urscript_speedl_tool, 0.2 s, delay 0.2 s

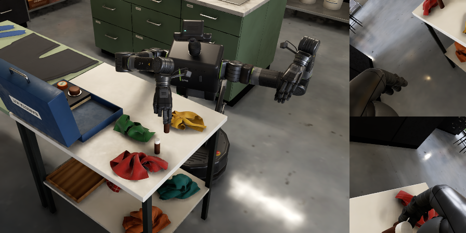R -5 907 1153, 0 100 0, 5 0 -100, 17, tips 15 30 124, 24 61 125, 7 61 125, -10 41 56, -22 42 51. L 504 840 1272, 0 100 0, 66 0 75, 96, tips 15 12 123, 21 -106 124, 4 -106 125, -13 -107 122, -28 -104 102. Base. Camera 1044, 2 61 79, 100 -3 0

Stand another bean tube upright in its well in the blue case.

speedl(in_tool([-0.203, -0.071, -0.010, 0.00, 0.00, 0.28]), a=5) # right
rq_move(249) # right
set_thumb([0.000, 0.000, 0.000]) # right
set_index([0.000, 0.000, 0.000]) # right
set_middle([0.000, 0.000, 0.000]) # right
set_ring([0.000, 0.000, 0.000]) # right
set_little([0.000, 0.000, 0.000]) # right
speedl(in_tool([0.000, 0.000, 0.000, 0.00, 0.00, 0.00]), a=5) # left
rq_move(0) # left
set_thumb([0.000, 0.000, 0.000]) # left
set_index([0.000, 0.000, 0.000]) # left
set_middle([0.000, 0.000, 0.000]) # left
set_ring([0.000, 0.000, 0.000]) # left
set_little([0.000, 0.000, 0.000]) # left
set_base([0.000, 0.000, 0.00])
